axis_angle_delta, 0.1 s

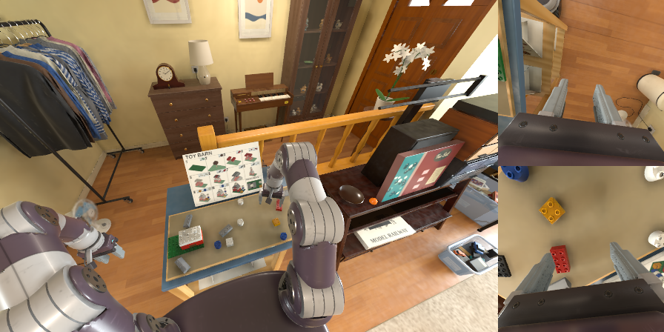R 465 -278 85, 0 1 -100, 43 90 1, 94. L 403 425 99, -1 0 -100, -3 100 0, 44. Base. Camera 22 -24 821, 69 -21 -69, -29 -96 0

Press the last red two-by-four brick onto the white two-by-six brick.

right position: 0.7 -4.8 -1.2; rotation: -0.36 -0.19 -0.92 2.1
left position: 0.0 0.0 0.0; rotation: 0.99 0.14 0.03 0.1
base: 0.0 0.0 0.0
